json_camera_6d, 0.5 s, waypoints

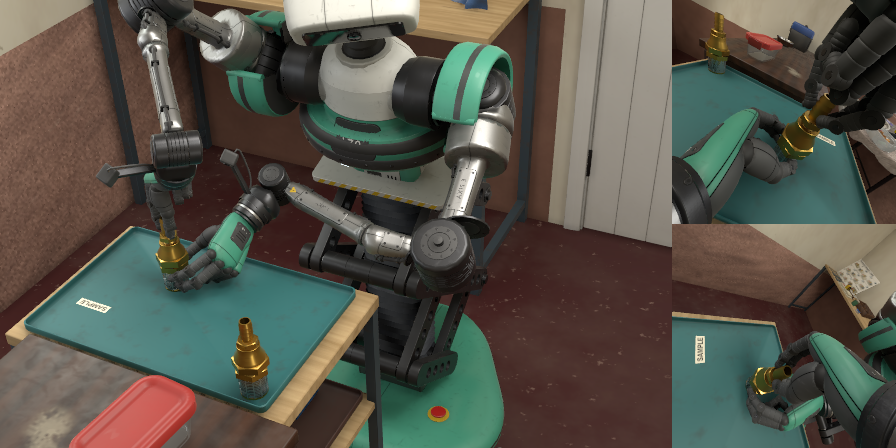R -275 2 1591, 5 82 57, -39 -51 76, 15, tips 15 30 125, 24 61 126, 6 60 125, -10 42 56, -22 42 51. L -264 78 1644, -83 49 25, -9 -57 82, 33, tips 15 -24 124, 23 -72 125, 6 -71 125, -10 -43 56, -22 -42 51. Base. Camera 1019, -6 -82 -57
{"right": {"position": [-0.275, 0.002, 1.591], "rotation": [-0.919, 0.259, -0.297, -0.392, -0.513, 0.764], "gripper": 0.015, "thumb": [0.015, 0.030, 0.125], "index": [0.024, 0.061, 0.126], "middle": [0.006, 0.060, 0.125], "ring": [-0.010, 0.042, 0.056], "little": [-0.022, 0.042, 0.051]}, "left": {"position": [-0.264, 0.078, 1.644], "rotation": [-0.547, -0.658, -0.517, -0.086, -0.570, 0.817], "gripper": 0.033, "thumb": [0.015, -0.024, 0.124], "index": [0.023, -0.072, 0.125], "middle": [0.006, -0.071, 0.125], "ring": [-0.010, -0.043, 0.056], "little": [-0.022, -0.042, 0.051]}, "base": [0.000, 0.000, 0.000]}

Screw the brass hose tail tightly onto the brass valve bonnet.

{"right": {"position": [-0.273, 0.001, 1.594], "rotation": [-0.319, 0.559, -0.765, -0.947, -0.147, 0.287], "gripper": 0.029, "thumb": [0.015, 0.025, 0.125], "index": [0.024, 0.069, 0.126], "middle": [0.006, 0.069, 0.125], "ring": [-0.010, 0.040, 0.062], "little": [-0.021, 0.039, 0.056]}, "left": {"position": [-0.264, 0.077, 1.644], "rotation": [-0.546, -0.661, -0.515, -0.086, -0.568, 0.819], "gripper": 0.018, "thumb": [0.016, -0.041, 0.120], "index": [0.023, -0.062, 0.123], "middle": [0.006, -0.064, 0.123], "ring": [-0.011, -0.044, 0.055], "little": [-0.022, -0.042, 0.051]}, "base": [0.000, 0.000, 0.000]}
